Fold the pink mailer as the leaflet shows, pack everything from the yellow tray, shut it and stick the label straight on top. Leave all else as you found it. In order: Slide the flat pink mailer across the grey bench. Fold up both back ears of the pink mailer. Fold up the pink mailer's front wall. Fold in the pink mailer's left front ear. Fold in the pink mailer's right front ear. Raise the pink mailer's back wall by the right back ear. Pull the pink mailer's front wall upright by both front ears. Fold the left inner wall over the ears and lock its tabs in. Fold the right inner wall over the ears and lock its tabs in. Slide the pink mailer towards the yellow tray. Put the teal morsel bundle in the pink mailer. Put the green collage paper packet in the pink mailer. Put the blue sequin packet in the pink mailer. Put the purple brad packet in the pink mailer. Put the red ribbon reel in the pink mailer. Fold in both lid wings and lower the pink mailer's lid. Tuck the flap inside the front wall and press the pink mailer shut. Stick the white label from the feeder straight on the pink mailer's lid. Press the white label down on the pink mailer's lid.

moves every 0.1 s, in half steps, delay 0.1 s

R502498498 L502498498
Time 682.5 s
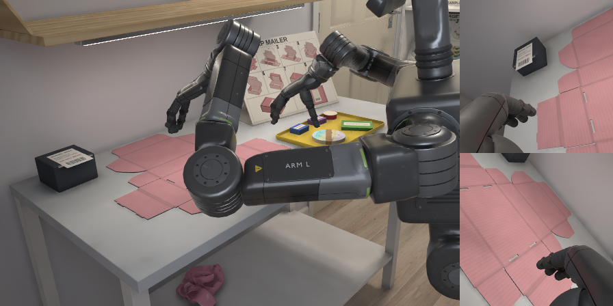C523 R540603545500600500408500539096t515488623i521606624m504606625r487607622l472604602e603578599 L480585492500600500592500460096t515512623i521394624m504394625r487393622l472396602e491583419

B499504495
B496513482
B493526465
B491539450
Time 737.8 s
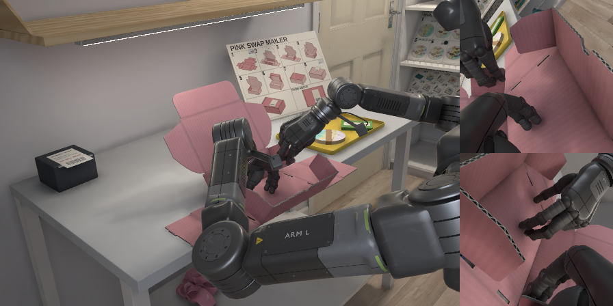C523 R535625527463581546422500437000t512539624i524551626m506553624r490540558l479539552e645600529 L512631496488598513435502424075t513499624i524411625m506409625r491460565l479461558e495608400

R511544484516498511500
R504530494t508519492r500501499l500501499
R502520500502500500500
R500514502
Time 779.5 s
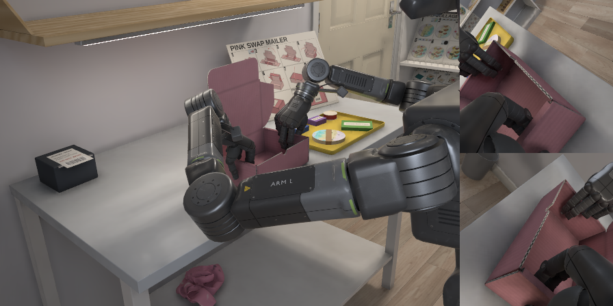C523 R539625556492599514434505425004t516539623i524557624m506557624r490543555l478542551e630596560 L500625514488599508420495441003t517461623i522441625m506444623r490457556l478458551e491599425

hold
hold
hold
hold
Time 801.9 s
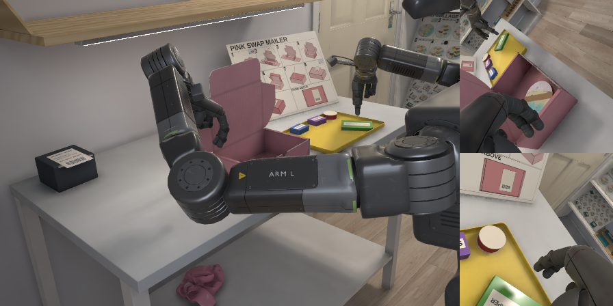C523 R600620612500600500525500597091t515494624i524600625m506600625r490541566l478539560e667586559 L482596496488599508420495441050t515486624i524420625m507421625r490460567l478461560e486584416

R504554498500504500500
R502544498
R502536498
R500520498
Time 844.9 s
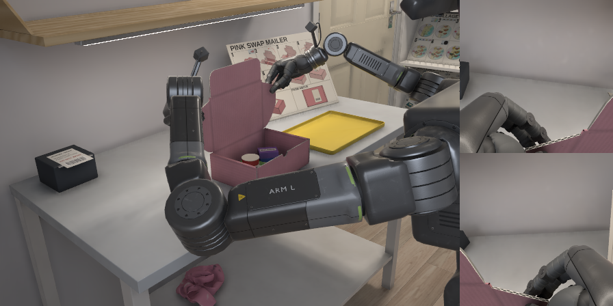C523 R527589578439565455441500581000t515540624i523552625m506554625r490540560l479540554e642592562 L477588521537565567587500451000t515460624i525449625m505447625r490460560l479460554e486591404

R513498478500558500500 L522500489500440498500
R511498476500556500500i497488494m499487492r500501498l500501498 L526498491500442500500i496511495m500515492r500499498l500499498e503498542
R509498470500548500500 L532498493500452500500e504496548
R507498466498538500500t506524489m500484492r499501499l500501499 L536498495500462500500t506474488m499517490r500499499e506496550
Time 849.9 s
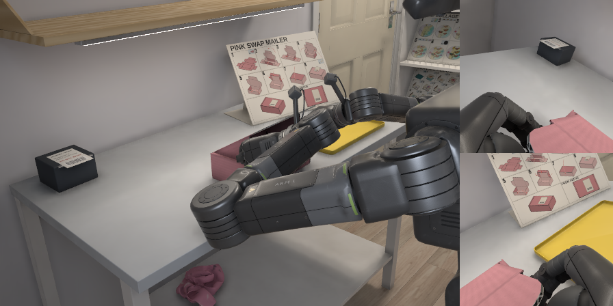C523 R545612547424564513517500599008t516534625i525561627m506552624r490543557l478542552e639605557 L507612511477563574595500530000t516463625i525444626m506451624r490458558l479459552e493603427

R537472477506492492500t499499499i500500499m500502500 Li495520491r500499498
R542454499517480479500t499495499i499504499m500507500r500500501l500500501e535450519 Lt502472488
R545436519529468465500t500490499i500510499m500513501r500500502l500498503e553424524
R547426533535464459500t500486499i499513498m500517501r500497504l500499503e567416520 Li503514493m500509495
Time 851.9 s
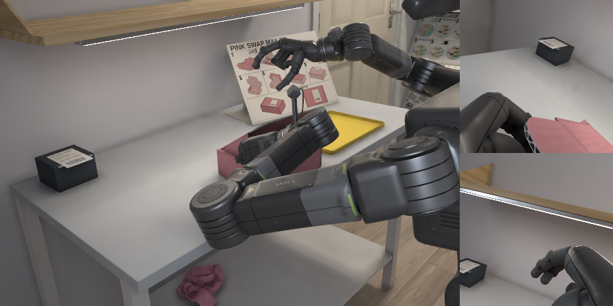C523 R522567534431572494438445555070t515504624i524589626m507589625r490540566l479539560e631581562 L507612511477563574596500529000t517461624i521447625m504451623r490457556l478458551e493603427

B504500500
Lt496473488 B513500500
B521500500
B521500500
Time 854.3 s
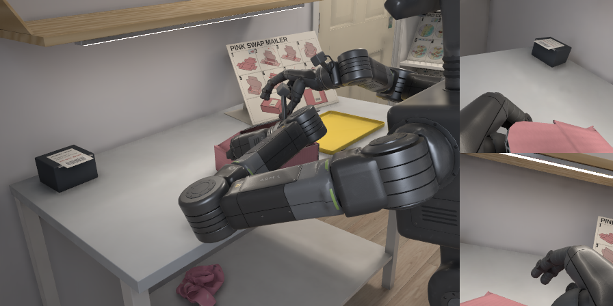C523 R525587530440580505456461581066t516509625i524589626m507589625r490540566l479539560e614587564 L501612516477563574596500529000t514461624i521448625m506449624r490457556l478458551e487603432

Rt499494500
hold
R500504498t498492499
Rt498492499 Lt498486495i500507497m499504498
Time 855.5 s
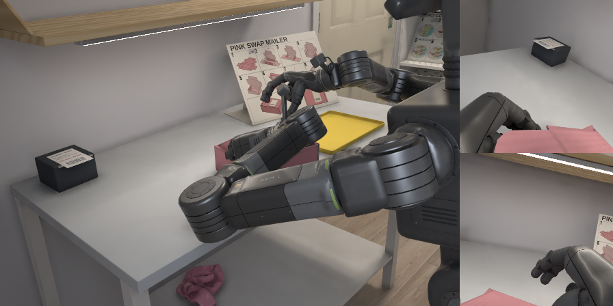C523 R525587530440580505455462581074t514500624i524589626m507589625r490540566l479539560e613587564 L501612516478563574596500529016t514470624i521439625m506439624r490458558l478460553e487603432

Lm500491501
Rt499500500 Lm500501500r500500504l500500503
Lm500505500r500500502l500500502
Rt500501500 Lr500500502l500500502
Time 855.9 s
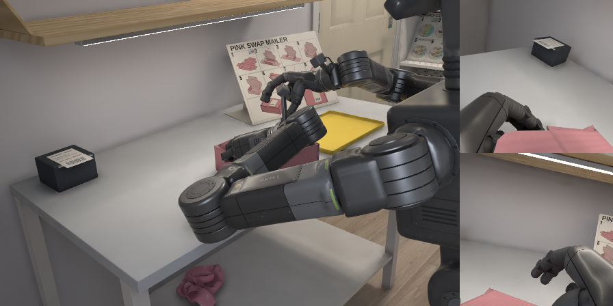C523 R525587530440580504455462581073t514501624i524589626m507589625r490540566l479539560e613587564 L501612516478563574596500529023t515472624i523435626m506433625r490459563l478460558e487603432

hold
Rt500501500 L506496490r500500502
Rt500501500 L513492474r500501501e490474490
Rt500501500 L515488460498504500500r500501501e477450477
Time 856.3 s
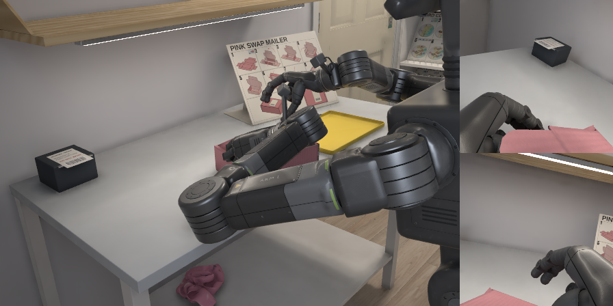C523 R525587530440580504455462581072t514502624i524589626m507589625r490540566l479539560e614587564 L502612514478563574596500529023t515472624i523435626m506435625r490459566l479461559e486602431

Rt500501500 L507484458496514500500e475452457
Rt500501500 L489486466488528500500e470464425
Rt500501500 L467482477482546501500e471460391
L453478483478558503500e476452371
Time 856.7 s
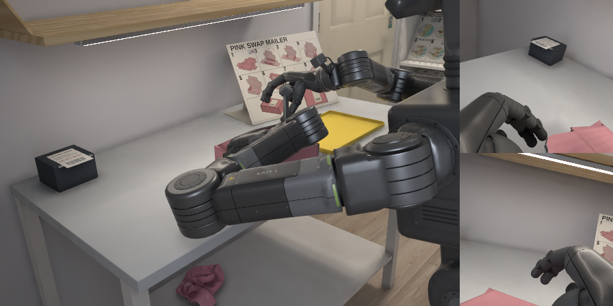C523 R525587530440580504455462581070t515504624i524589626m507589625r490540566l479539560e614587564 L501610507491569572599502511023t515472624i523435626m506435625r490460566l479461559e481593418

L449476484478562503500e488452372
R502504496500502494500 L454478487476562503500e497456392
R504516494497504484500 L454476495476562501500
R504528490495506474500t500499500 L456476507482562507500t500496500i500506499m500505500
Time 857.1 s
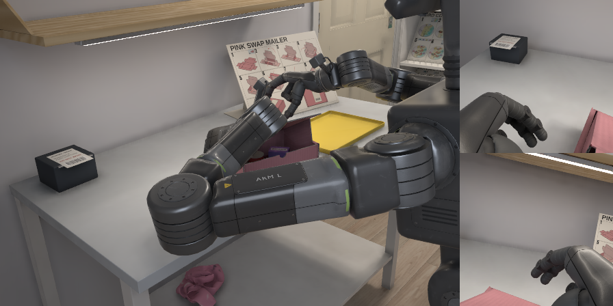C523 R525589530444583505454464582069t516506624i524589626m507589625r490540566l479539560e612586563 L492606504518580558595501469023t515472624i523435626m506435625r490460566l479461559e480584396

R504530490493508470500 L461478517488562514500
R504528490495508470500e466482489 L465482525495562522500t500496500i500506500m500505500
R502526492495506470500t499497500e472466491 L471482535497562524500t500497500i500504500m500505500
R502528492497506470500e476458493 L473484541499560526500t500497500i500504500m500505500
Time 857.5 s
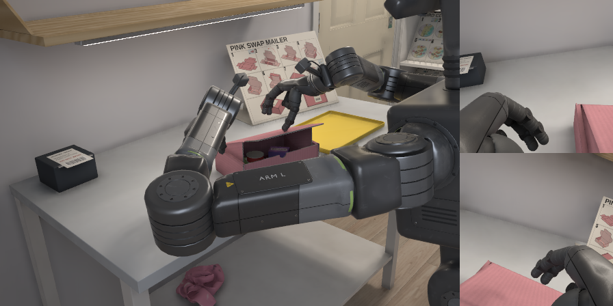C523 R526595528462593504452477585068t516506624i524589626m507589625r490540566l479539560e605583561 L485603508529586542573509432012t515468624i523442625m506441625r490460566l479461559e480581394

R502528494497506470500t499496500e478456493 L475484543499560526500t500497500i500505500m500505500
R502526492497504470500e476458491 L473486541499560526500t500496500i500505500m500505500
R500524494499502472500e478458489 L475484543499560526500t500496500i500505500m500505500
R500524494501502472500t499497500e476460487 L477486543497560526500t500496500m500504500
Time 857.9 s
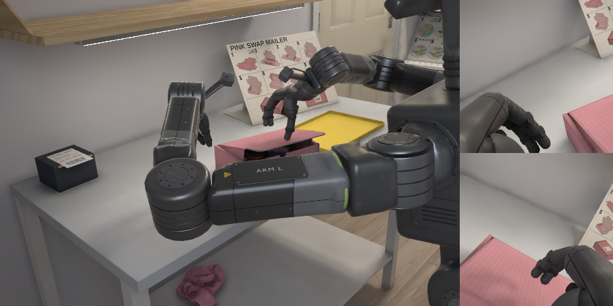C523 R526602526483598503452489587070t515504625i524589626m507589625r490540566l479539560e601574559 L479601516529592528537517408002t515464624i523448626m506447625r490460566l479461559e479580404

R502522496503502472500e475458483 L477484543497560526500t500496500
R502518496501502478500e478470485 L479486541499560526500t500496500
R502508498t499499499e490482492 L483486541499560526500t500496500
Rt499500499 L491494544499560526500t500499500i500501500m500501500
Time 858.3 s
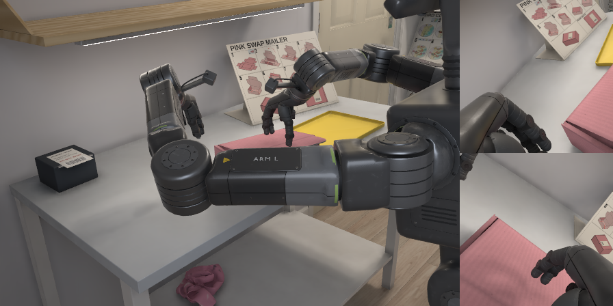C523 R527606526498600504452495587072t515503625i524589626m507589625r490540566l479539560e597568556 L474599524522596516493518402000t515460624i524449626m506449625r490460566l479461559e480579422

L502494550503560528500t501493498i499505499m500504498r500500499l500500499
Rt500501500 L524502563511558526500t502483493i498509496m499509495r500500497l500500498
L553516580519554521500t503474488i496513494m499513493l501500497
Rt501502501 L577528594527550517500t502481492i497509496m499508495r500500497l501499497
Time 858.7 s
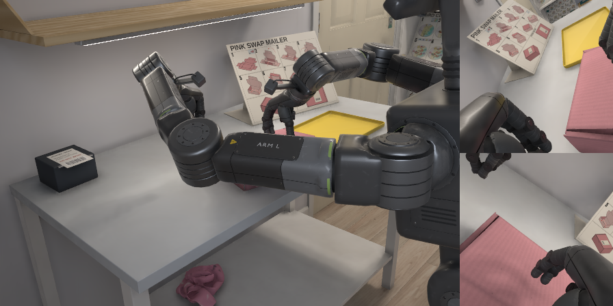C523 R527605526497600504452495587072t514503624i524589626m507589625r490540566l479539560e597567557 L478599537512598515453519414000t515457623i523451625m505452624r490460564l479461557e486577442

L589534597529550517500t501491497i499505498m501503498r500500497
L591534593531548517500t501500500i502501500m501499501r500500497l500500498e559514588
Rt501502500 L591536589531548517500t500500499r500500497l500500498e571504592
L574544566524538513500r500499498l500500498e560512570
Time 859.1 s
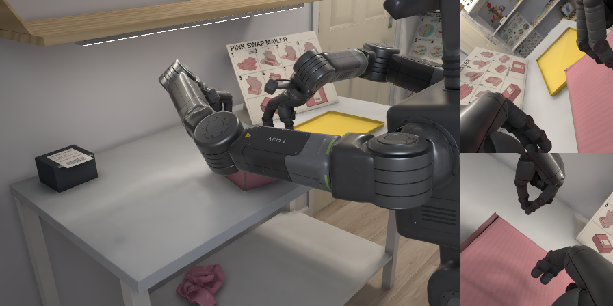C523 R527605526497600504451495587070t515504625i524589626m507589625r490540566l479539560e597567556 L495607557509595531424527440000t515458624i524450626m506450625r490460560l479460554e498580460

L549556526512522508500t500499499m500501499
L520550497l500500501
L506526490502500500500i499501499r499499501l500500501
Rt499500500
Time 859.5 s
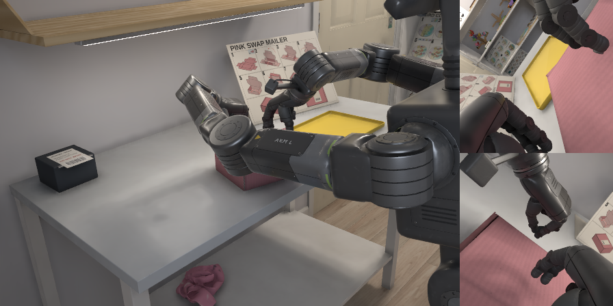C523 R527606526497600504451495587070t515505624i524589626m507589625r490540566l479539560e597567557 L501616561509593536418527449000t515459623i524450625m506451625r490459559l478460554e500586462

Lt500498500
hold
R502500498 L502498498
R502506496500500498500 L504504494i499502500
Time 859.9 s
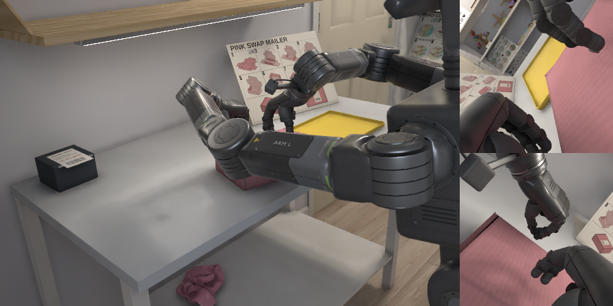C523 R527605526497600504452495587070t515505624i524589626m507589625r490540566l479539560e597567557 L501616561509593536418528449000t515459624i524450625m506450625r490459560l478460554e500586462

R504514496498500498500e500494498 L506510490t500498499
R504520494498500498500t500499500e502492500 L506514488
R504520494498500498500e504492502 L508512488
R504522494496500498500e502496500 L508508490i500502499
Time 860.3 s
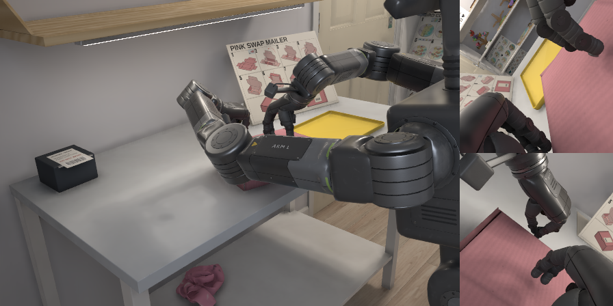C523 R527609525499600503452497587069t515505624i524589626m507589625r490540566l479539560e597566556 L502619559509593536418528449000t515459624i523450626m506450625r490459560l478460554e499589459

R504520496498500498500e502492500
R506520494508500504500t500498500e498484496 Lt500497500
R506520494518500509500e492472490
R504518496533500517500e481466483
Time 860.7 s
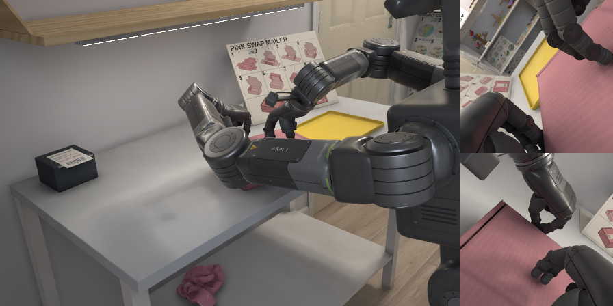C523 R528613524496600507452492587070t515504624i524589626m507589625r490540566l479539560e597563556 L503619559509593536418528449000t515458624i524450625m506450625r490459560l478460554e498589459

R502516500539500519500e473468477 Lt500497499
R500514500528500515500e477478481
Rt500502500
R500506502504500502500t500503500
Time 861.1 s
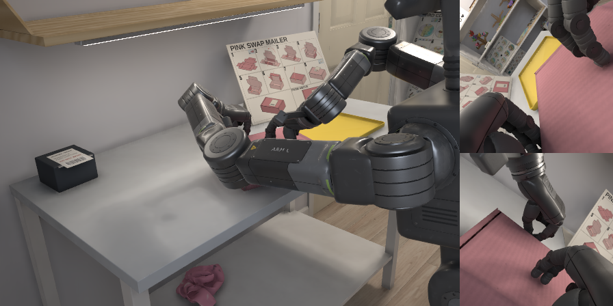C523 R528615525487596524454473584072t514502624i524589626m507589625r490540566l479539560e593557552 L503619558509593536418528449000t515458624i524450625m506450625r490459560l478460554e498590459

R502504502t501503500
hold
hold
R498504506510500504500t501502501
R496502512516500507500 L502498498500498502500
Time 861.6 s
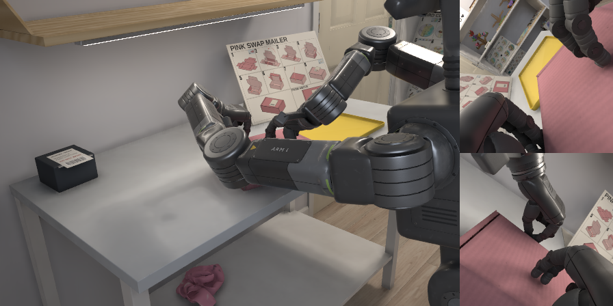C523 R528615525487596524453472584071t515503624i524589626m507589625r490540566l479539560e593557552 L503619559509593536418528449000t515458624i524450625m506450625r490459560l478460554e498590459

R495498516514500508500
R493494516t501504501
R493490516t500507501
R493486518500502500500
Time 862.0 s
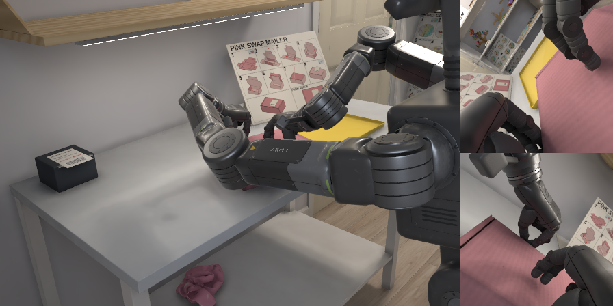C523 R526614527484594530454466582076t515498624i524589626m507589625r490540566l479539560e593557552 L502619559508593536419527448000t515458624i524450625m506450625r490459560l478460554e498590458

R493484518496502498500t501512501 L504498496
R493484516494500498500t501513501
R496488510496500498500t501514500
Rt501513500
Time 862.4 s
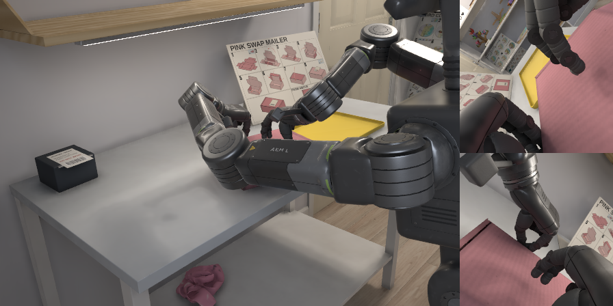C523 R525611530485595527453470583074t515501624i524589626m507589625r490540566l479539560e596556553 L502619559508593536419527448000t515458624i524450625m506450625r490459560l478460554e497590458

Rt501512500
hold
hold
R502488490504500504500t501503501i500505500m500505500e494490492
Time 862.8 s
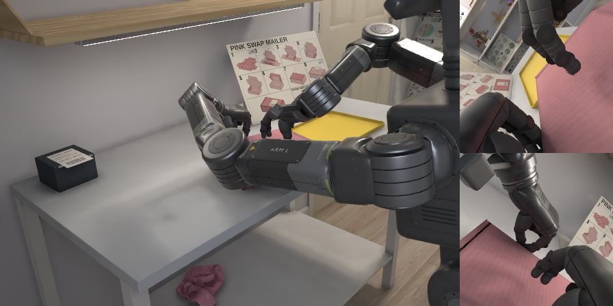C523 R525611530486596526453471583069t515505624i524589626m507589625r490540566l479539560e596555553 L502619559508593536419527448000t515458624i524450625m506450625r490459560l478460554e497590458

R507476474508500506500t500495502i500511500m500511500e485468478
R513474456516498509500t500487501i500514500m500515500e471454461
R520484447522498511500t500482498i500511499m500512500e463460457
R520500449522498511500t500487497i500506499e457476455
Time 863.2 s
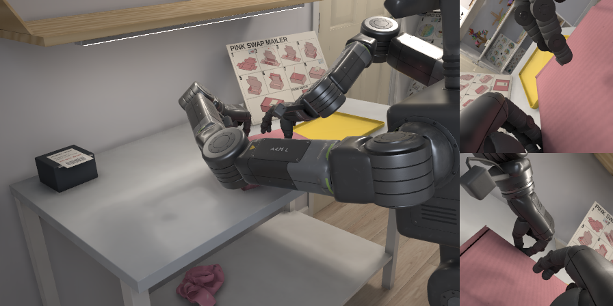C523 R526607524482593533454462581089t515498626i524602625m507602626r490540566l479539560e591548547 L503619559508593536419527448000t515458624i524450625m506450625r490459560l478460554e498590458

R519512459518500509500e456478449
R515520472514500508500t500496499e463478453
R511528482512500506500t500497499e467486459
R506532494508500504500t500498499e475500475
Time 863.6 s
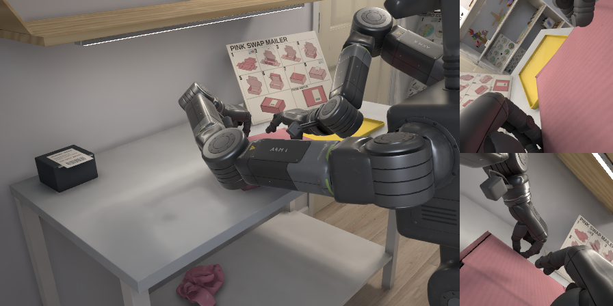C523 R530610518475587543457450575096t515488623i524606624m507606626r490540566l479539560e583544538 L503619558508593536419527448000t515458624i524450625m506450625r490459560l478460554e498590458

R500532504504500502500e482512485
R498520506502500502500t500501500
Rt500501501
hold
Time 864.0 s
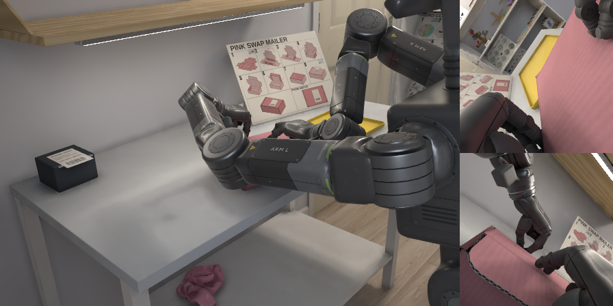C523 R529615518474584547458446573096t515488623i524606624m507607625r490540566l479539560e581546536 L503619558508593536419527448000t515458624i524450625m506450625r490459560l478460554e498590458

R502500500i499500500
Rm499500500
R502490498496500498500
R502472496490500494500
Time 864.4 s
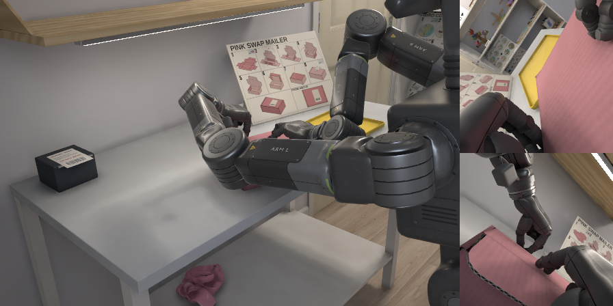C523 R530615518474585546457447573096t515488623i523606624m506607625r490540566l479539560e581545536 L503619558508593536419527448000t515458624i524450625m506450625r490459560l478460554e498590458

R502456498482502489500
R500452502474502485500
R496454506469500483500
R494456510467500483500m501500500
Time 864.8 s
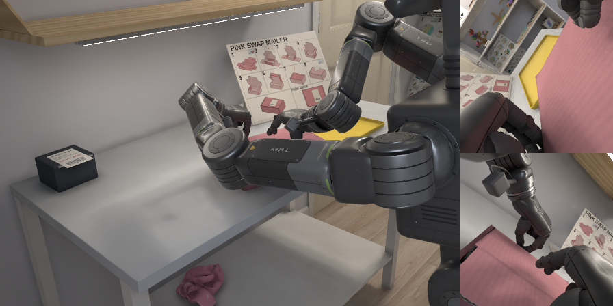C523 R529607518483593532454464581096t515488623i523606624m506607625r490540566l479539560e590541542 L503619558508593536419527448000t515458624i524450625m506450625r490459560l478460554e498590458

R496464508474500487500
R498478504484500493500e522492511
hold
hold
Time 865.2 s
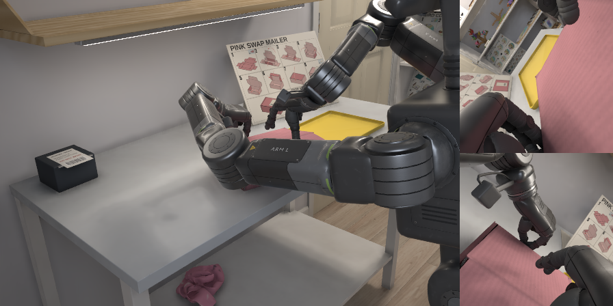C523 R529603519490598519452478585096t515488623i523606624m507607625r490540566l479539560e595539545 L503619558508593536419527448000t515458624i524450625m506450625r490459560l478460554e497590458

hold
R500510500
R496520502502500502500
R494520506502500504500
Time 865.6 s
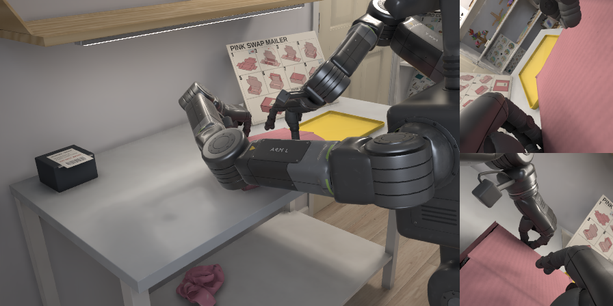C523 R528605519489597520452477585096t515488623i523606624m507607625r490540566l479539560e594540546 L503619558508593536419527448000t515458624i524450625m506450625r490459560l478460554e497590458

R492510510504500504500
R494506510508500506500
R496508510512500508500t500501500
R496510510516500509500t500503501
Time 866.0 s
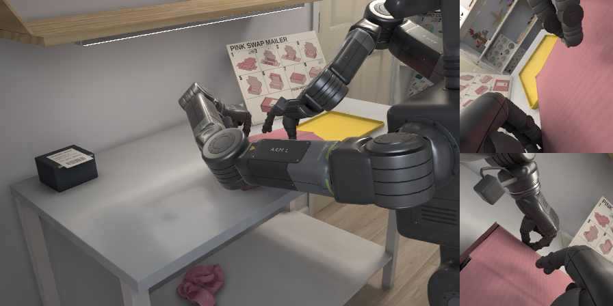C523 R527607521486596525453472583096t515484622i523606624m507607625r490540566l479539560e593542545 L503619558508593536419527448000t515458624i524450625m506450625r490459560l478460554e497590458

R494510512518500509500t500505502
R492506514522500511500t500508503
R491500516524502511500t500511504
R491496518522502509500t500515505
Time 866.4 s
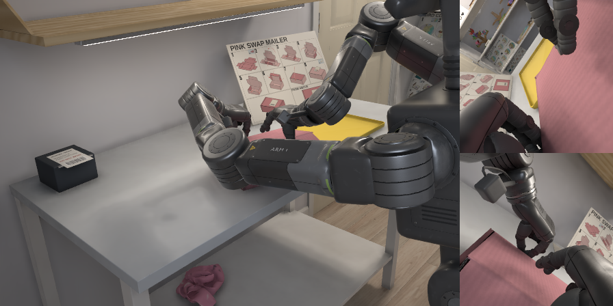C523 R525608523479591537455458579096t515477619i523606624m507607625r490540566l479539560e589542543 L502619559508593536419527448000t515458624i524450625m506450625r490459560l478460554e498590458

R491492520520504505500t500518507
Rt501520507
R496496508t501518505
R500496504504500502500t501515504
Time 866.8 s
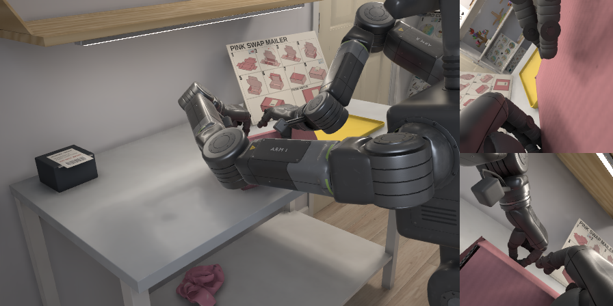C523 R524608526478587544457451575096t515489623i523606624m507607625r490540566l479539560e588542541 L502619559508593536419527448000t515458624i524450625m506450625r490459560l478460554e498590458

hold
Rt500507502
Rt500505501
R500498502t500504501
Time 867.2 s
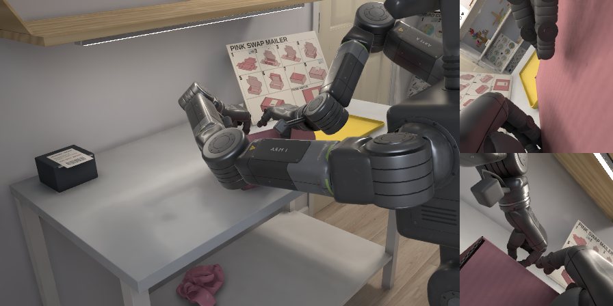C523 R524607526478586545457450575096t515493625i523606624m507607625r490540566l479539560e587542541 L502619559508593536419527448000t515458624i524450625m506450625r490459560l478460554e498590458

Rt500503501
R498496504502502500500t500502501e498494494
R496492508508502500500t500502500
R492488512512504500500t500502500i500495501m500494500
R490486514514504500500t500502500i500489501m500488500
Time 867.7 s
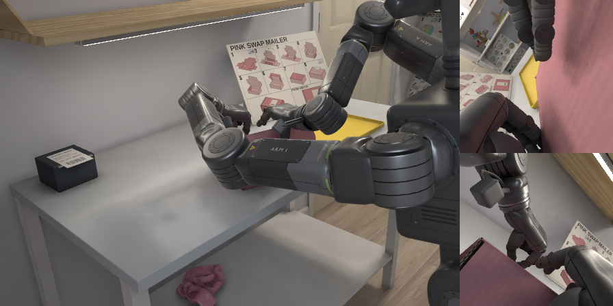C523 R523607527478585548457448574096t515489623i523606624m507607625r490540566l479539560e586541539 L502619559508593536419527448000t515458624i524450625m506450625r490459560l478460554e498590458

R491486516512506500500t500507502i501500500m500499500
R491486516512506500500t501512503i500502500m500501500r500501498l500501498
R493488516512506500500t501517504i500501501m500502501r500500497l501500497
R491488516508504498500t501517504m500498501r500500497l501500497
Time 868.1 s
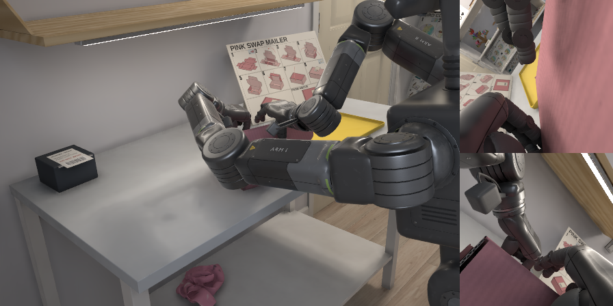C523 R521604530481581555459442571096t515489623i524603625m507602625r490541565l479539559e585540537 L502619559508593536419527448000t515458624i524450625m506450625r490459560l478460554e498590458

R493492516r500500497l501500497
Rr500500497
Rr500500497l500500498
Rr500501497l500500498
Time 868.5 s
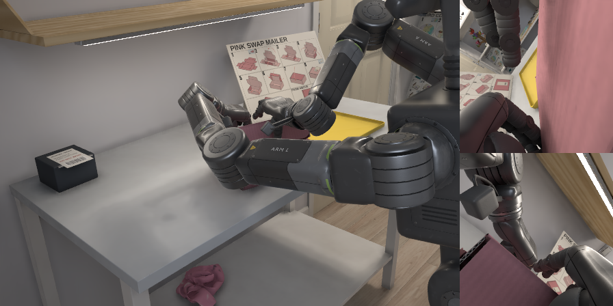C523 R520603532483580558459441570093t516492624i523599626m507600626r490541561l479539555e585540536 L502619559508593536419527448000t515458624i524450625m506450625r490459560l478460554e498590458

Rl500500498
Rr499501498l500501498
R500500502r499501498l500501498
hold
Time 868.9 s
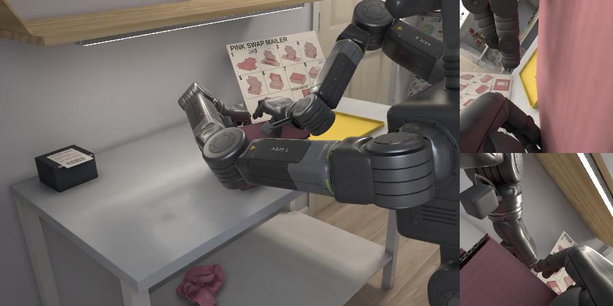C523 R520603532483580558459441570093t516492625i523599626m507600626r490543558l479540553e585540537 L502619559508593536419527448000t515458624i524450625m506450625r490459560l478460554e498590458

Rr500500498l500501499
Rl500501499
hold
Rr500499499
